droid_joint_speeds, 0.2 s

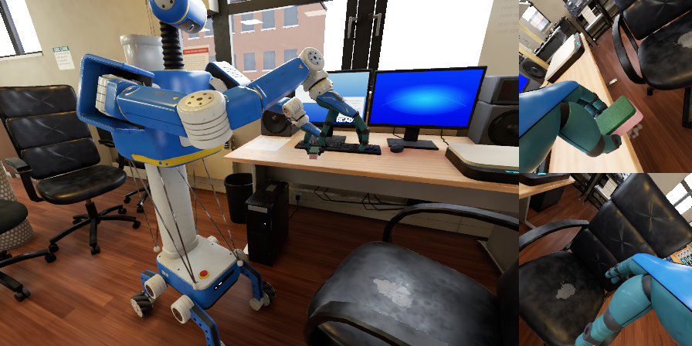R joints 81 16 -52 85 42 -99 70, 603 110 952, 0 -1 -100, 100 0 0, 96, tips 15 -12 123, 21 106 124, 4 106 125. L joints -38 75 24 134 47 -63 52, 387 439 802, 0 0 -100, -95 -32 0, 31, tips 15 -25 124, 21 -70 125, 5 -71 125. Torso joints 493. Base. Camera 796 -534 1125, -55 74 -38, 81 58 -4

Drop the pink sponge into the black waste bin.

[0.00, -0.01, 0.00, -0.04, 0.00, 0.03, -0.02, 0.00, 0.000, 0.000, 0.000, 0.000, 0.000, 0.000, 0.000, 0.000, 0.000, 0.04, 0.03, -0.05, -0.02, 0.00, 0.00, 0.02, 0.84, 0.000, 0.000, 0.000, 0.000, 0.000, 0.000, 0.000, 0.000, 0.000, 0.000, -0.300, -0.035, 0.51]
